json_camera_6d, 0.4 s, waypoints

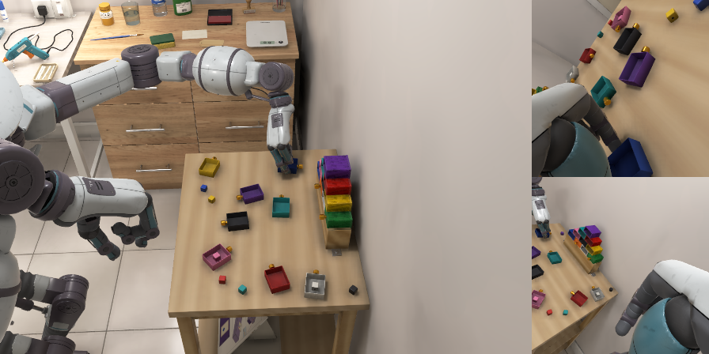R -218 105 799, 1 72 69, 89 -32 33, 11, tips 21 35 153, 23 80 154, 9 54 92. L 64 -44 1509, 32 71 63, 13 -69 72, 24, tips 21 -27 153, 22 -88 155, 9 -54 84. Base. Camera 1834, -1 -72 -69
{"right": {"position": [-0.218, 0.105, 0.799], "rotation": [-0.459, -0.613, 0.643, 0.888, -0.324, 0.326], "gripper": 0.011, "thumb": [0.021, 0.035, 0.153], "index": [0.023, 0.080, 0.154], "middle": [0.009, 0.054, 0.092]}, "left": {"position": [0.064, -0.044, 1.509], "rotation": [-0.940, 0.143, 0.310, 0.131, -0.687, 0.715], "gripper": 0.024, "thumb": [0.021, -0.027, 0.153], "index": [0.022, -0.088, 0.155], "middle": [0.009, -0.054, 0.084]}, "base": [0.000, 0.000, 0.000]}

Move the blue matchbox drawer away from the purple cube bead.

{"right": {"position": [-0.218, 0.105, 0.799], "rotation": [-0.459, -0.613, 0.643, 0.888, -0.324, 0.326], "gripper": 0.012, "thumb": [0.022, 0.035, 0.153], "index": [0.023, 0.080, 0.154], "middle": [0.009, 0.054, 0.092]}, "left": {"position": [0.063, -0.065, 1.486], "rotation": [-0.929, 0.101, 0.355, 0.196, -0.679, 0.707], "gripper": 0.010, "thumb": [0.022, -0.030, 0.153], "index": [0.022, -0.087, 0.155], "middle": [0.009, -0.055, 0.083]}, "base": [0.000, 0.000, 0.000]}
